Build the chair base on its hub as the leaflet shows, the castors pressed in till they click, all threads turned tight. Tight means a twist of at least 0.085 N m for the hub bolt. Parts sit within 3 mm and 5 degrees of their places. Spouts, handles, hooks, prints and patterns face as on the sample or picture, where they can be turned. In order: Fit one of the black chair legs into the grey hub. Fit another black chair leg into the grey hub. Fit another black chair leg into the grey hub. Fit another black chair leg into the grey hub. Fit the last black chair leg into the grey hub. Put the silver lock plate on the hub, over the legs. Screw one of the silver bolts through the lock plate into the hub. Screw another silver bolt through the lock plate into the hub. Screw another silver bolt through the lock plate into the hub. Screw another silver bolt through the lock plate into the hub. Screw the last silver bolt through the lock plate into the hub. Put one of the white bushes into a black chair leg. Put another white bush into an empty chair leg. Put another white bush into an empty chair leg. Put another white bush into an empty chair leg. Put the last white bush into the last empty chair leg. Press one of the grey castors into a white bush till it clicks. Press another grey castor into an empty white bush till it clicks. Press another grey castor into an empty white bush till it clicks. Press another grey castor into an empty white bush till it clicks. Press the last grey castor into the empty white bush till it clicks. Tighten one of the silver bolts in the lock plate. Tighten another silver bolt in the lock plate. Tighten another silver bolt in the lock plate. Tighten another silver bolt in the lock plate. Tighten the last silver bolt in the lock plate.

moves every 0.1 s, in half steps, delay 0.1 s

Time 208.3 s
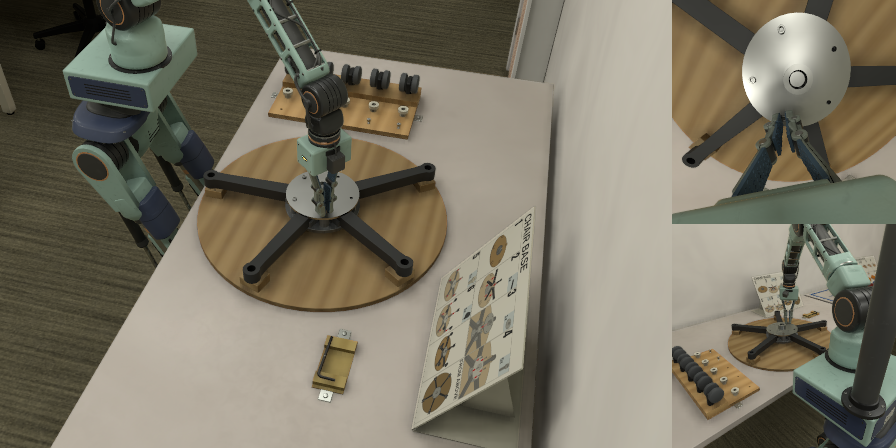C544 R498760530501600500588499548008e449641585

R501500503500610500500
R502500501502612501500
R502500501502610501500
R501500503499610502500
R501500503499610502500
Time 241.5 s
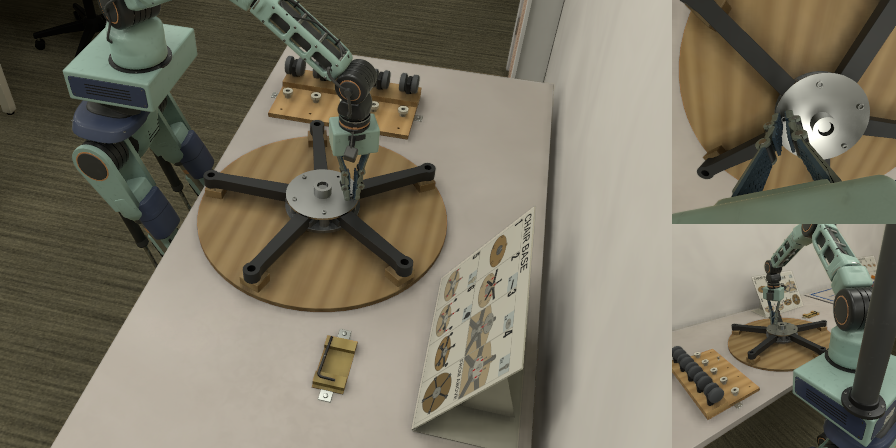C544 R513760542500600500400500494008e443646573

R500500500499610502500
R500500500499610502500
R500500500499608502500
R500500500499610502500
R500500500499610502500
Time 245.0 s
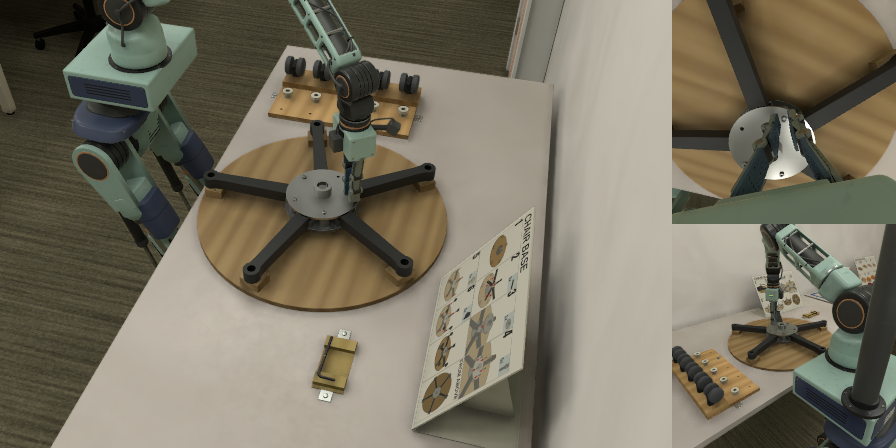C544 R513760542500600500544500410016e464650603

R500498500501390498500
R500498500500388500500
R500500500500388500500
R502500501500390500500
R498500499502390501500
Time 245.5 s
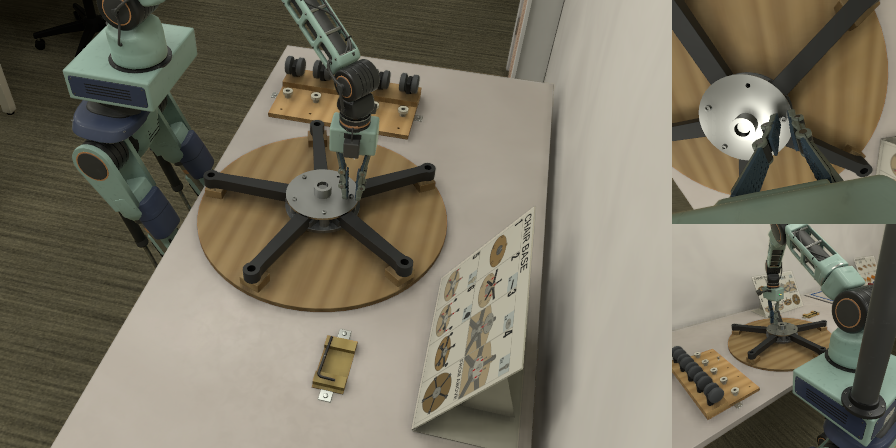C544 R513760542500600500600500493016e459646597

R500500500502390501500
R500500500501390498500
R500500500501390498500e484494481
R498500499500390500500
R500500500500390500500
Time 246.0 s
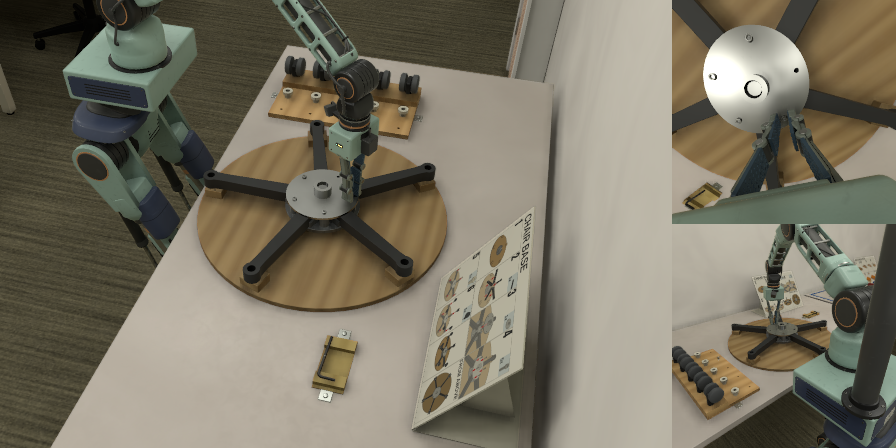C544 R513760542500600500556500583016e455644590

R500500500500388500500
R500500500500388500500
R500500500500390500500
R500500500502390501500
R500500500502390501500
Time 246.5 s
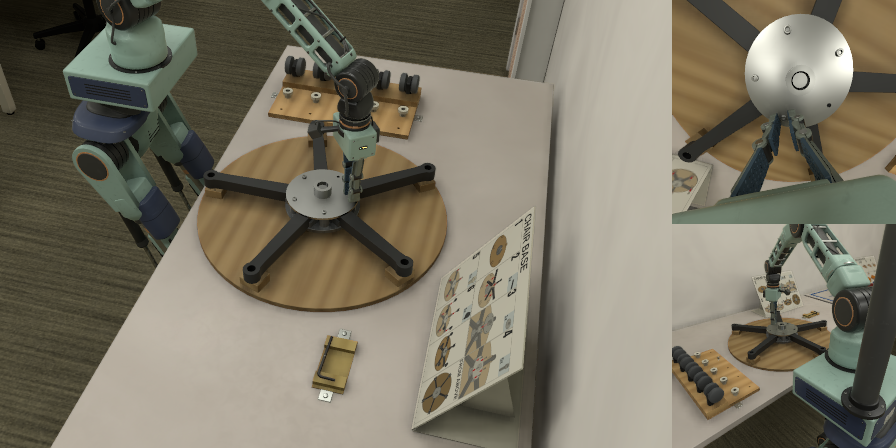C544 R513760542500600500456500590016e450644583

R500500500501390498500
R498500499501390498500
R498500499500392500500
R500502500500392500500
R502502501500400500500
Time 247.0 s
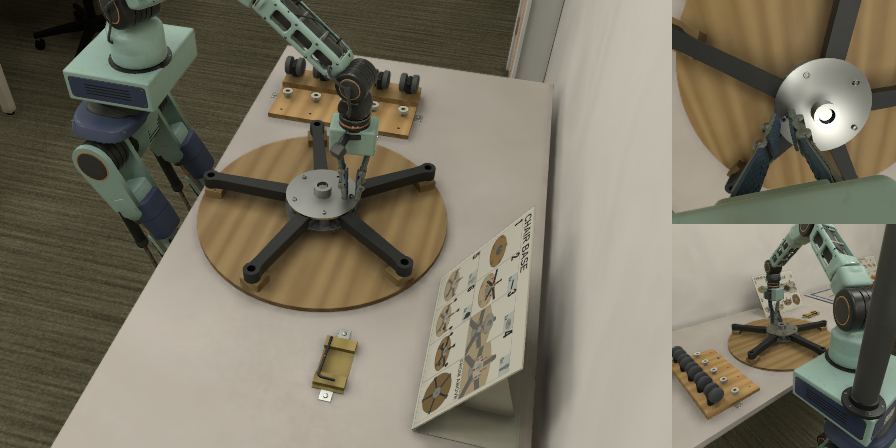C544 R513759542500600500400500507016e445645576

R500500500500416500500
R500498500500450500500
hold
hold
R500500500500500500484
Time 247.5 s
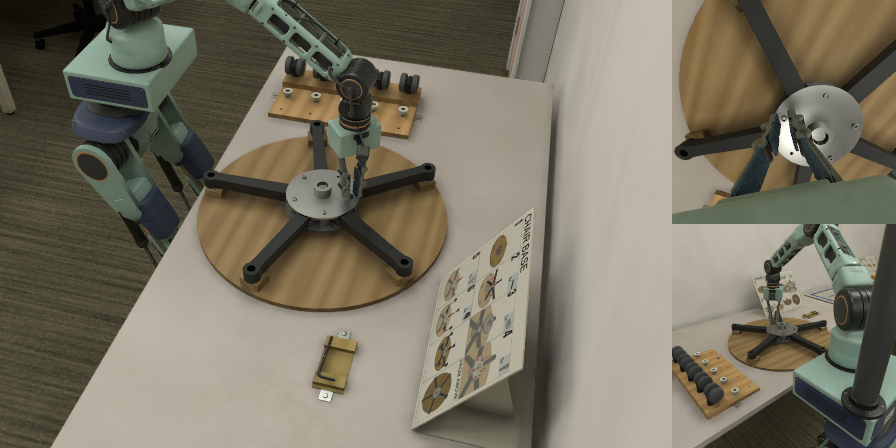C544 R513759542500600500409500458016e442646572

hold
R500500500
hold
hold
hold
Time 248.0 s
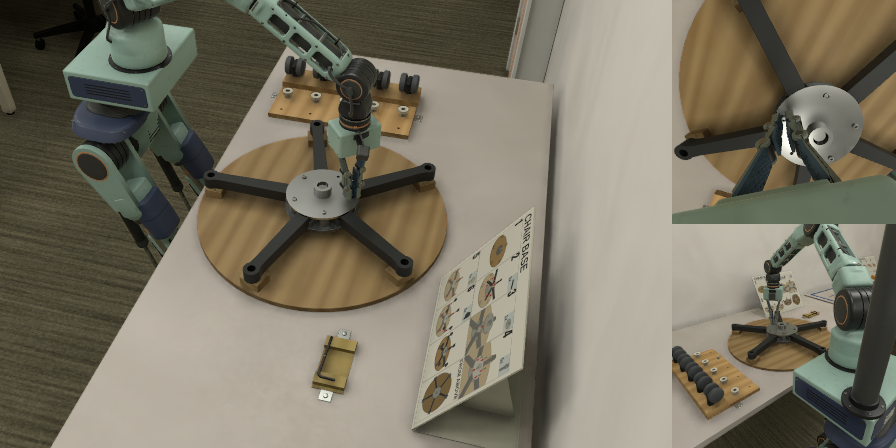C544 R513759542500600500409500458008e442646572

hold
hold
R500500500500536500500
R500500500500572500500
R500500500500594500500
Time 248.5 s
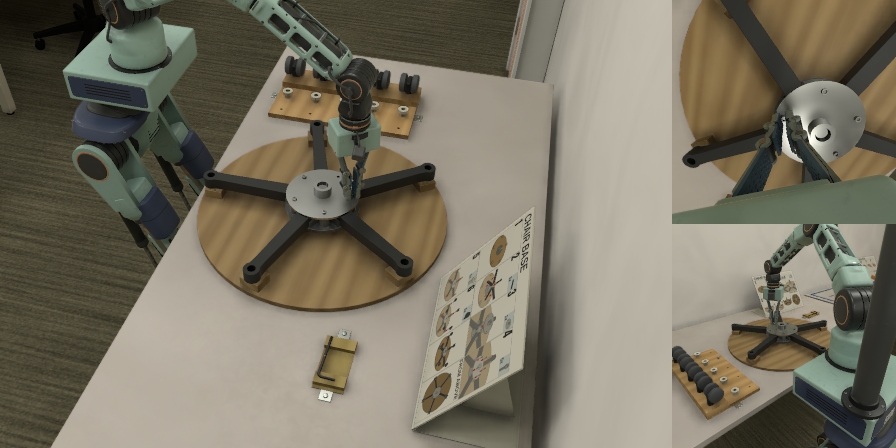C544 R513759542500600500403500475008e443646572

R500500500500604500500
R500500500500608500500
R500500500500610500500
R500500500500610500500
R500500500499610502500
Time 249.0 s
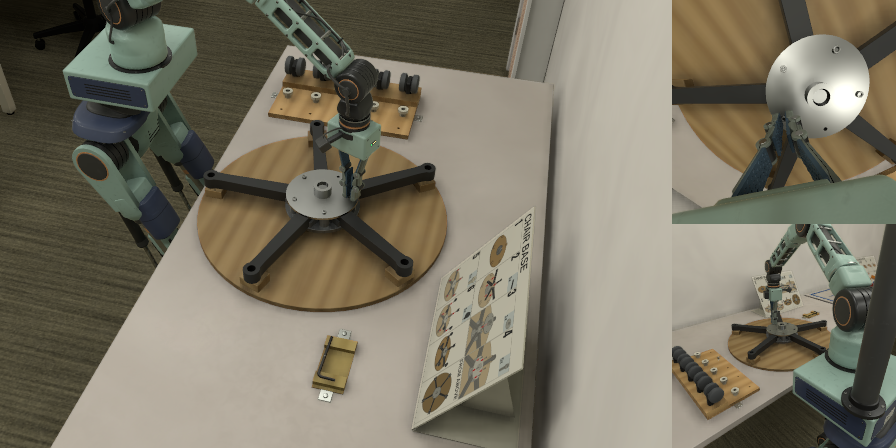C544 R513760542500600500426500568008e447644578

R500500500499610502500
R500500500500610500500
R500500500500610500500
R500500500499612502500
R502500501499610502500
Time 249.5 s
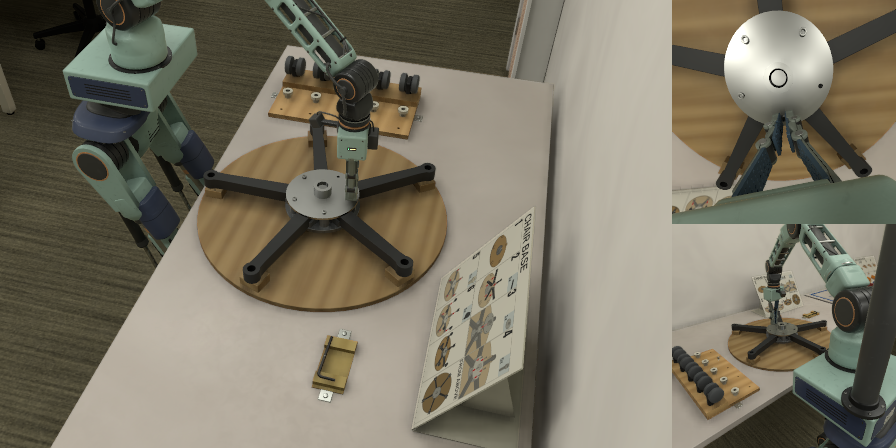C544 R513760542501600500522499598008e451644585

R502500501499610502500
R500500500500610500500
R500500500500612500500
R500500500499610502500
R502500501499608502500
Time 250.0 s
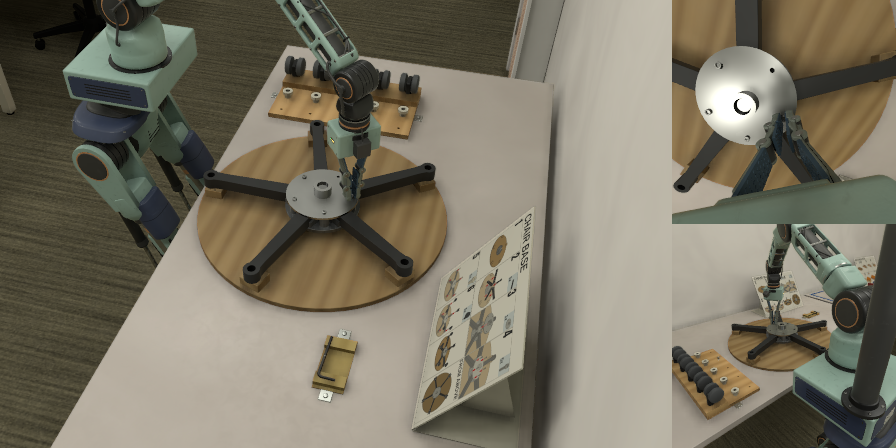C544 R513760542500600500596500530008e456645593

R502500501500610500500e523514531
R502500501500612500500
R502500501499610502500
R502500501499610502500
R502500501499610502500
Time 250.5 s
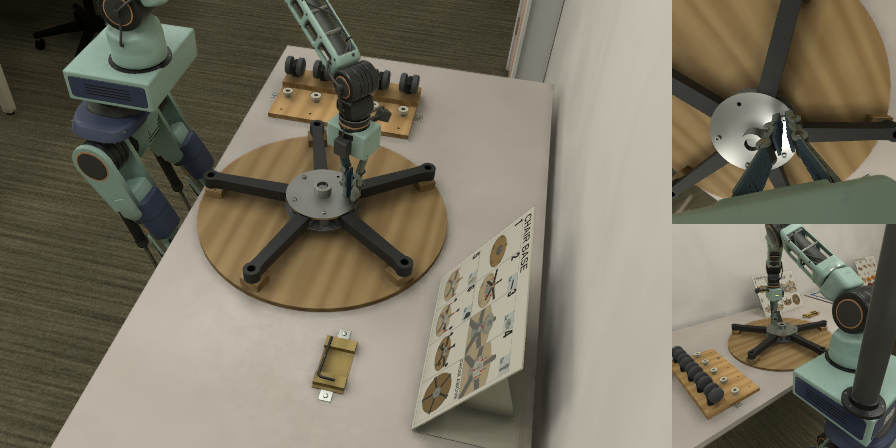C544 R513760542500600500574500432008e462648600

R502500501500608500500
R502500501500600500500
R502500501499584502510
R502500501500548500508
R497500501500516500500
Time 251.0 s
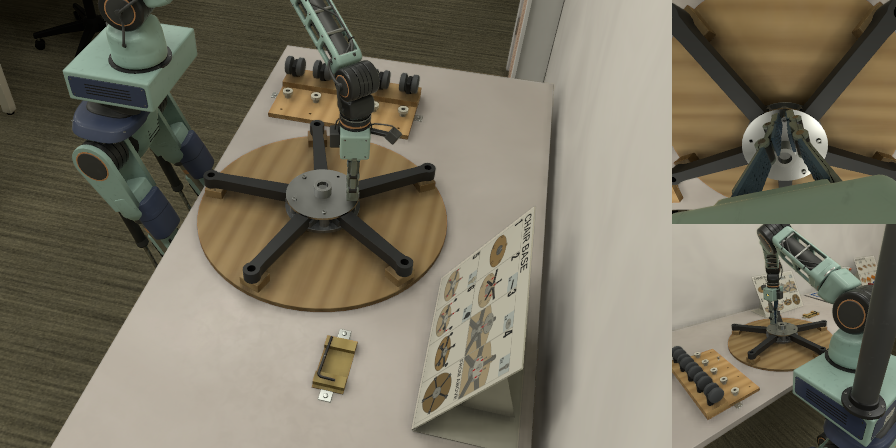C544 R513760542500600500494500400015e465652606

hold
R500500500500494500500
R500502500500464500500
R500500500500430500500
R498500499500406500500
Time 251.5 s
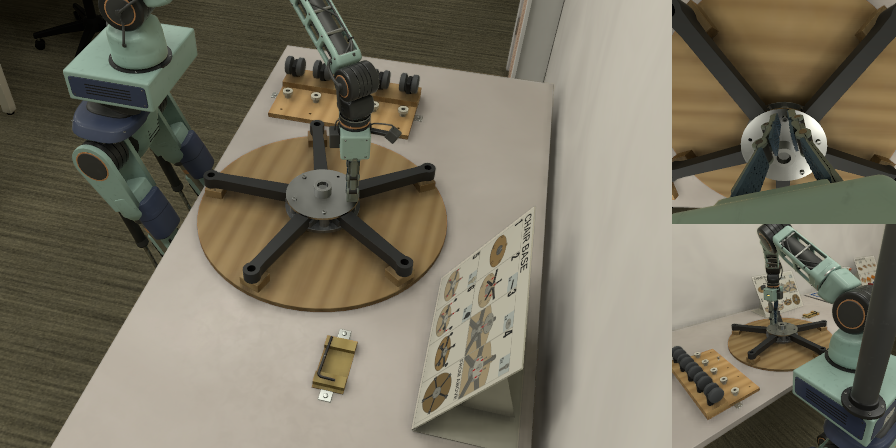C544 R513760542500600500510500400016e465652605

R500500500500394500500
R500500500500390500500
R501500498500390500500
R500500500500390500500
R500500500501388498500
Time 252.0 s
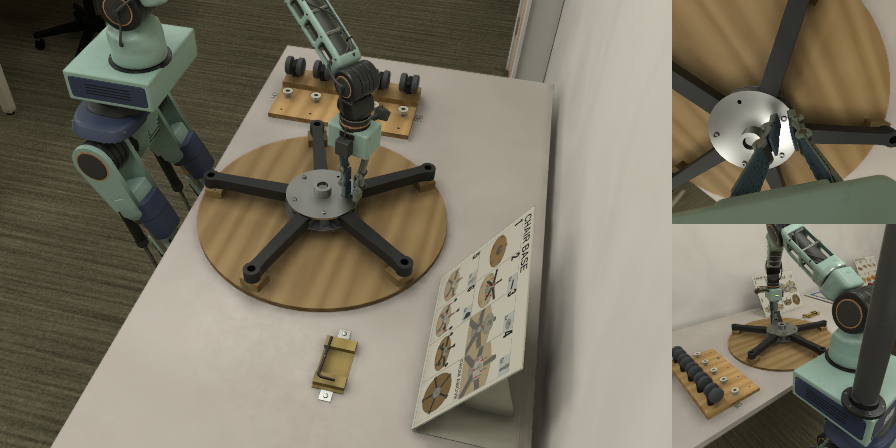C544 R513760542500600500589500455016e461648599

R500500500501390498500
R498500499500390500500
R500500500500390500500e488496481
R500500500500390500500
R500500500500390500500
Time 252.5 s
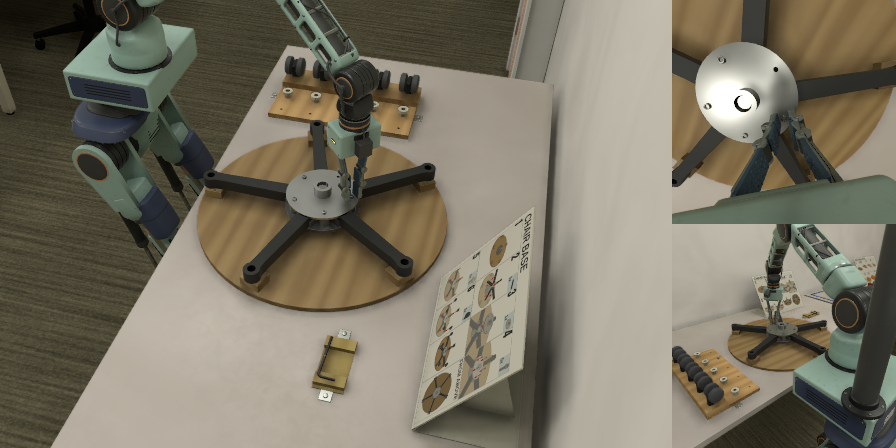C544 R513760542500600500584500554016e456645593

R500500500500388500500
R500500500502390501500
R500500500502390501500
R498500499500390500500
R498500499501388498500
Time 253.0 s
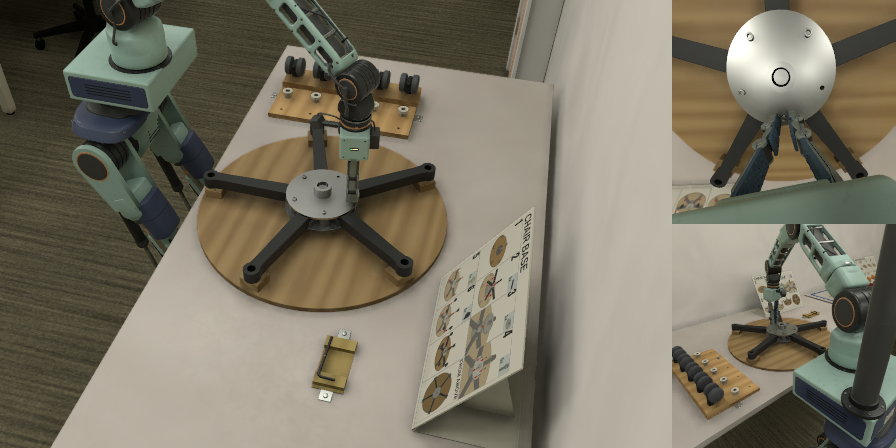C544 R513760542500600500495500600016e452644586

R500500500501390498500
R500500500500390500500
R499500502500388500500
R500500500500388500500
R500502500500390500500
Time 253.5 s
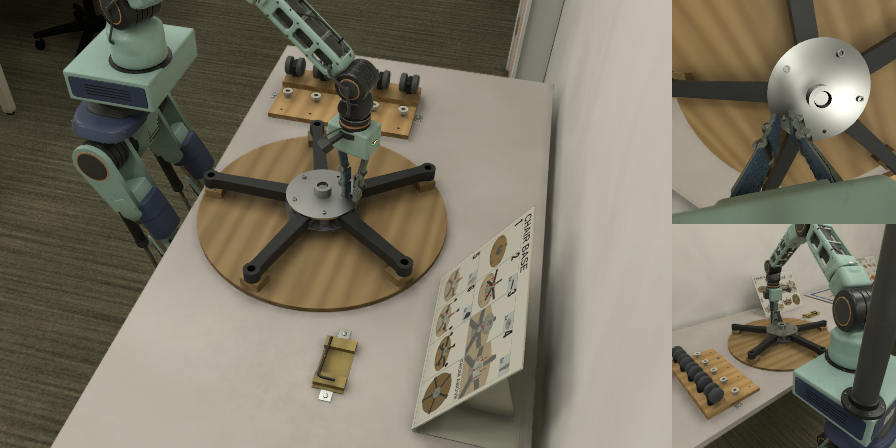C544 R513760542500600500411500545016e447644578

R500502500500392500500
R500500500501400498500
R500500500501414498500
R500500500500450500500
hold
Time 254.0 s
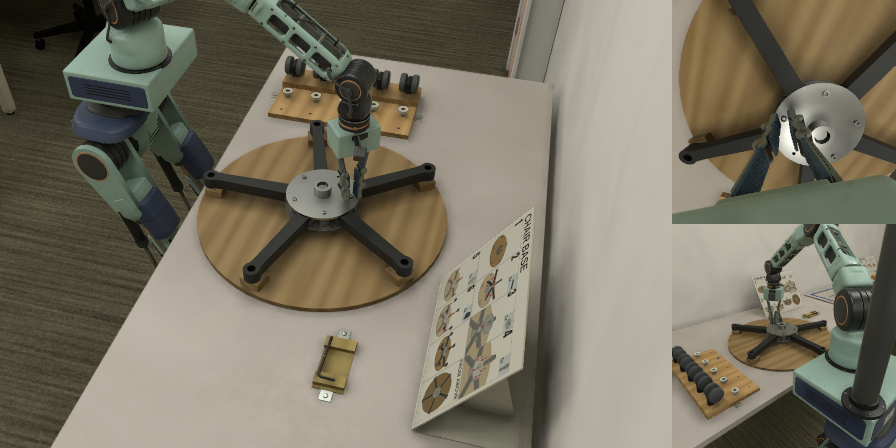C544 R513760542501600500409501459016e442646572

R500500500500498500500
R500500500500500500484
hold
hold
R500500500
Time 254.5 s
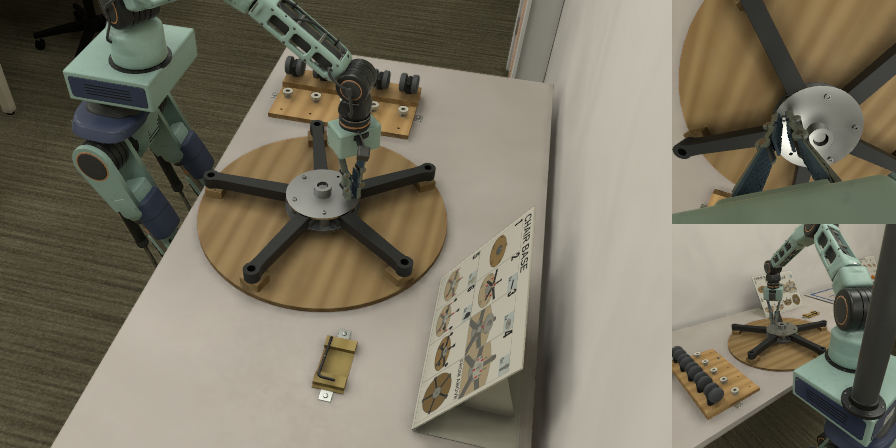C544 R513760542500600500410500456009e442646571

hold
hold
hold
hold
R500500500500534500500
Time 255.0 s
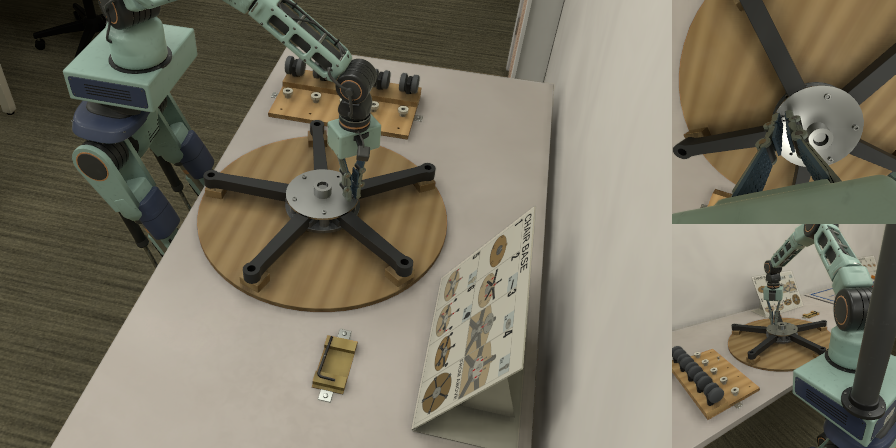C544 R513760542500600500410500456008e442646571

R500500500500572500500
R500500500500594500500
R500500500500604500500
R500500500500610500500
R500500500500610500500
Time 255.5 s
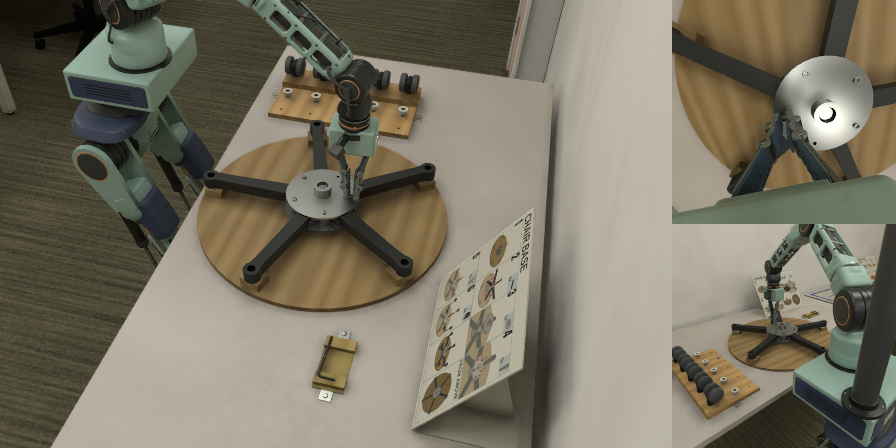C544 R513760542501600500405501531008e445645576

R500500500499610502500
R500500500499610502500
R500500500500610500500
R500500500500610500500
R500500500499610502500
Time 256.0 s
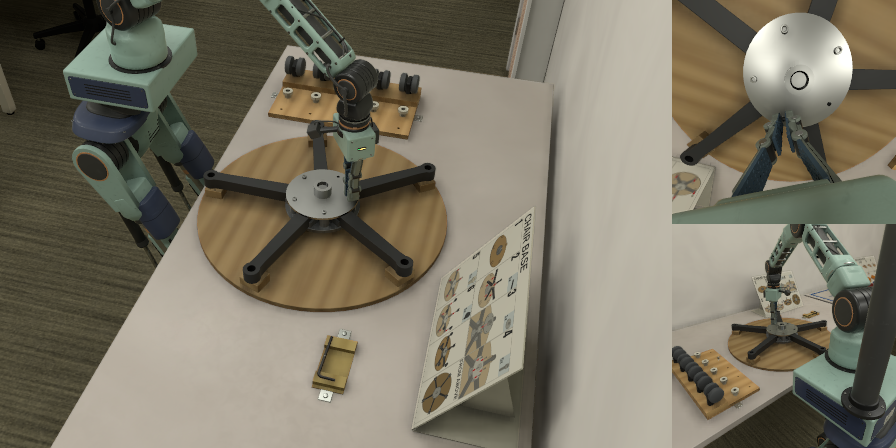C544 R513760542501600500479500598008e450644583

R500500500501610503500
R500500500500610500500
R500500500500610500500
R500500500499610502500
R502500501499610502500
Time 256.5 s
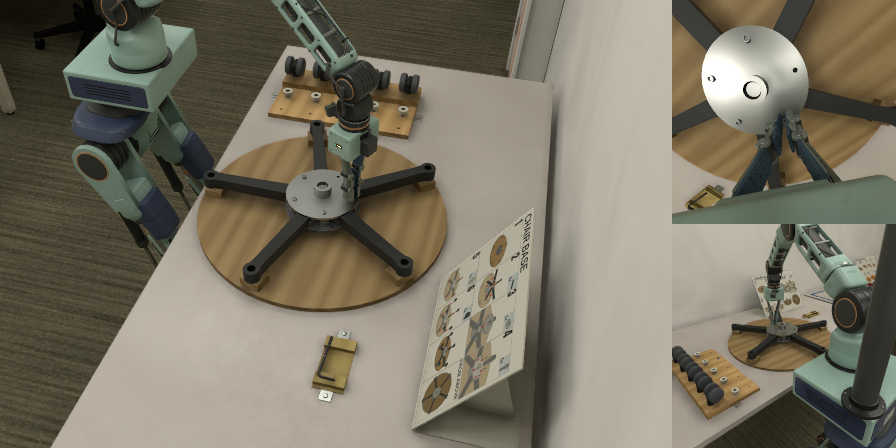C544 R513760542501600500574499567008e454645590

R502500501499610502500
R500500500500612500500e523510531
R500500500500610500500
R502500501499610502500
R502500501499610502500
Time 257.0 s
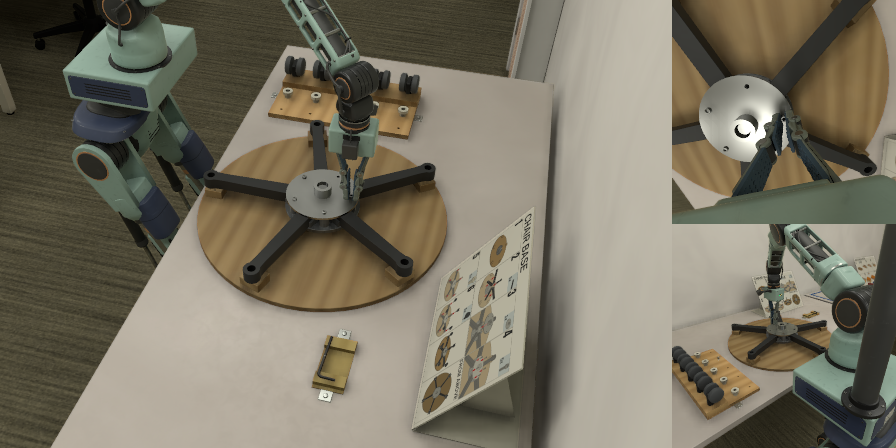C544 R513760542501600501595500469008e460647597

R502500501499610502500
R502500501499610502500
R502500501499608502500
R502500501500598500500
R502500501500584500510
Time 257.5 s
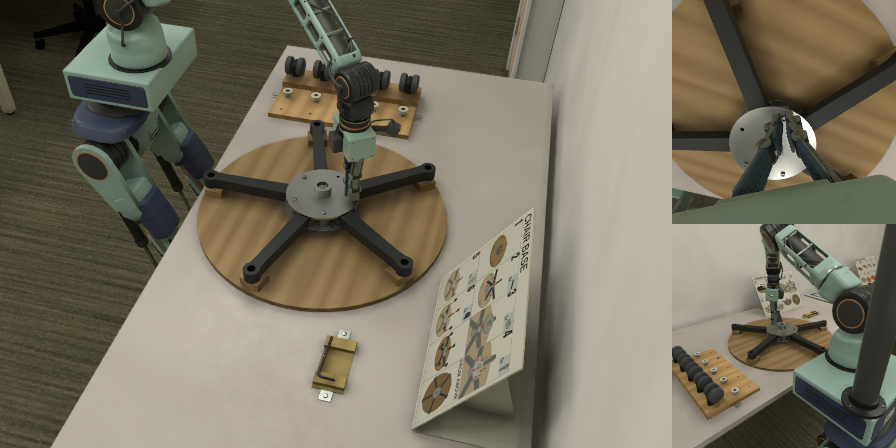C544 R513760542500600501523501403008e464651603

R502500501500548500508
R502500501500516500500
hold
R497500501499494502500
R497500501500464500500
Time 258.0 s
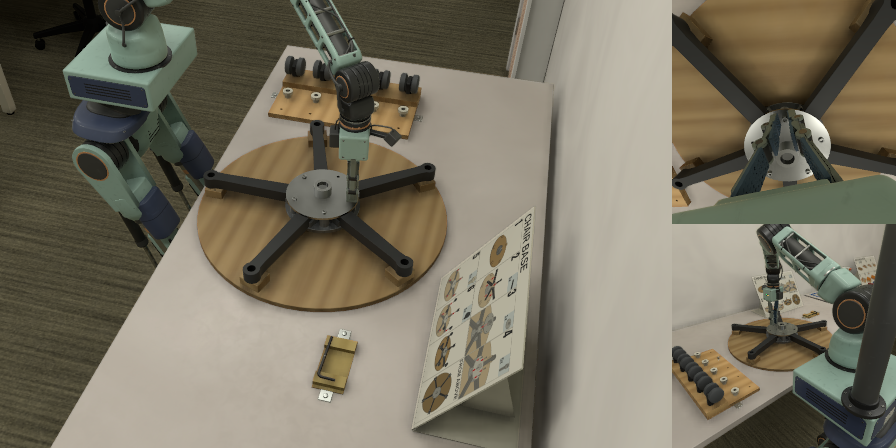C544 R513760542500600501493501400016e466652605

R500500500500430500500
R499500497500406500500
R500500500500394500500
R498500499500392500500
R500500500501390498500
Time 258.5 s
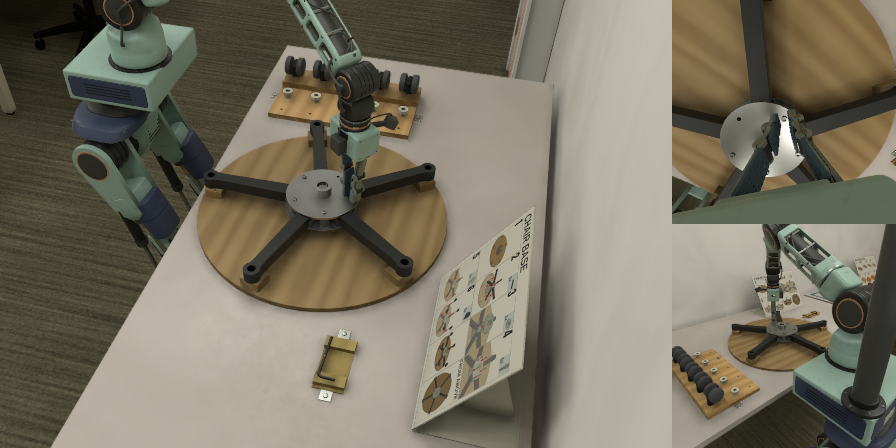C544 R513760542500600500565500424016e463650602

R500500500501390498500
R500500500500390500500
R500498500500390500500e487494480
R500500500500390500500
R500500500500388500500
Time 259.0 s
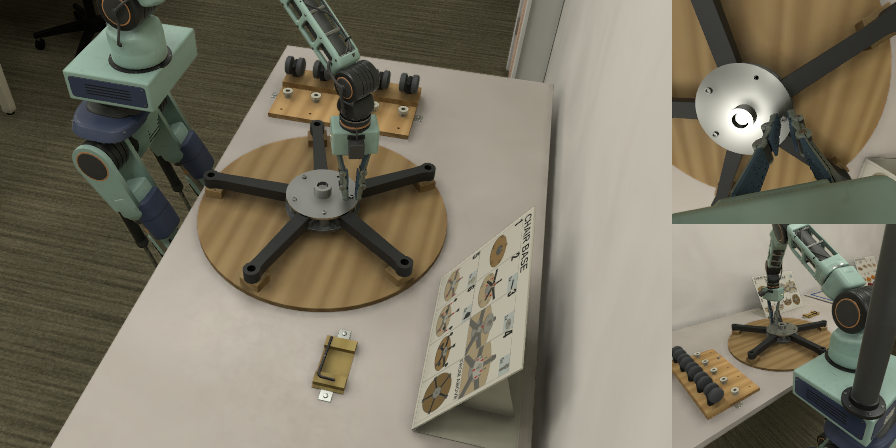C544 R513760542500600500599500517016e458646595

R500500500501390498500
R500500500503390499500
R498500499502390501500
R500500500500388500500
R500500500500388500500
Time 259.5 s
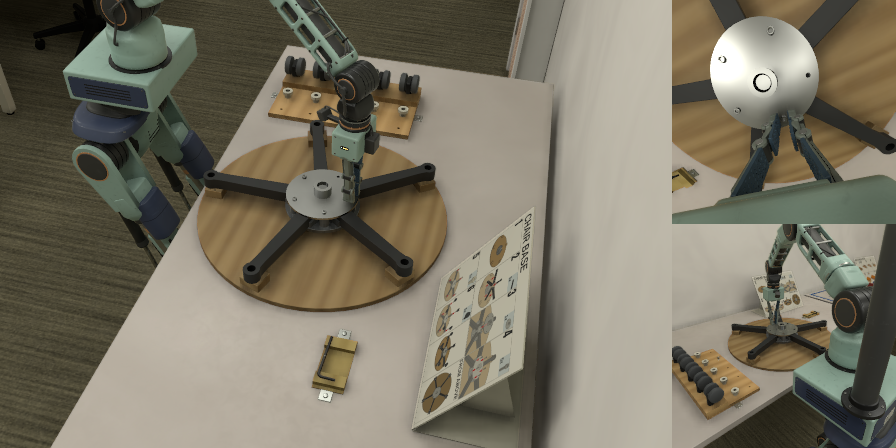C544 R513760542500600500534500594016e454645588

R500500500500390500500
R500500500501392498500
R500500500501390498500
R500500500500390500500
R500500500500390500500
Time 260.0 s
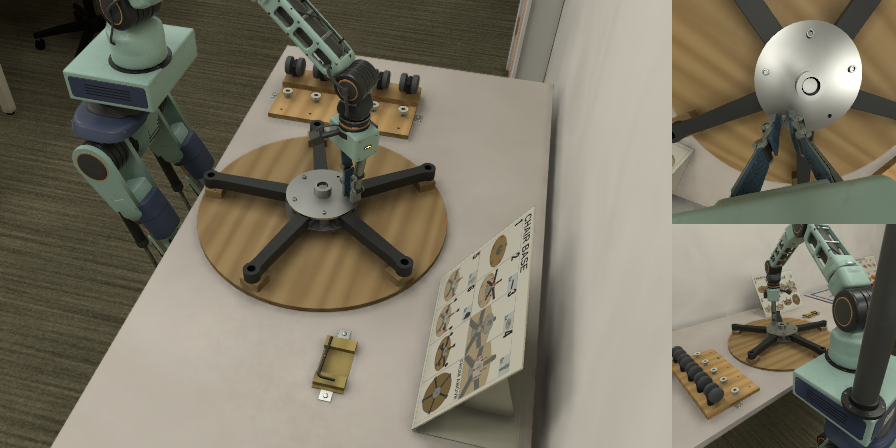C544 R513760542500600500436500577016e448644581

R500500500500390500500
R498500499500390500500
R500502500500390500500
R500502500500400500500
R500500500502418501500
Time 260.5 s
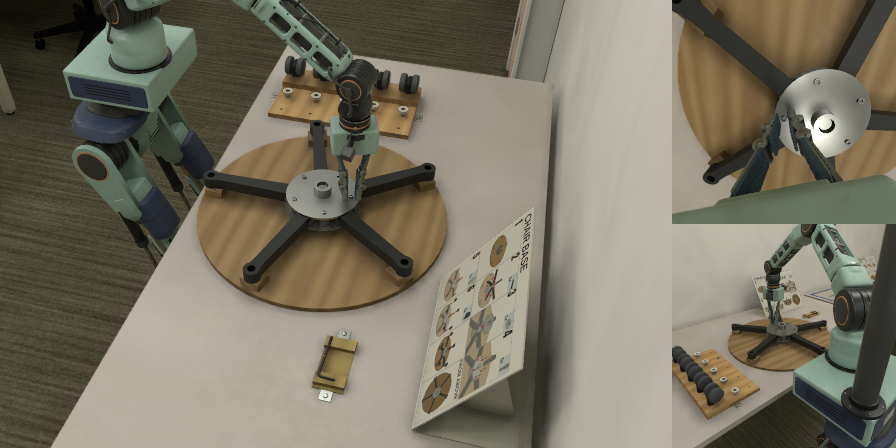C544 R513760542500600500401500484016e444646574

R500500500502450501500
R500500500501482498500
hold
R500500500500502500484
hold
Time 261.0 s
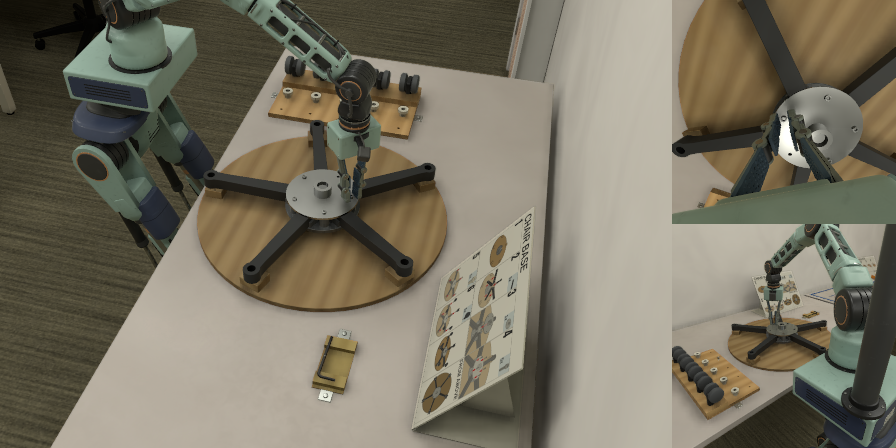C544 R513760542500600500411500454016e442647571

hold
hold
hold
hold
hold
